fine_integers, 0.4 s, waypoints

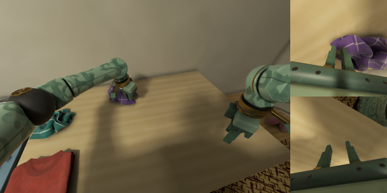R 416 -279 911, -1 0 -100, -81 58 1, 36. L 687 85 830, 22 -14 -97, 54 84 0, 15. Base. Head 0 42. Camera 193 0 1281, 74 0 -67, 0 -100 0
41574,-27853,91113,14327,-27911,-109,3625,68689,8489,83050,8076,27707,-1023,1484,0,0,0,8,7322

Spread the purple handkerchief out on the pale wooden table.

41551,-27827,91127,14326,-27911,-106,3625,70352,6499,80614,4858,26905,-1039,0,29,-16,-3,8,7331
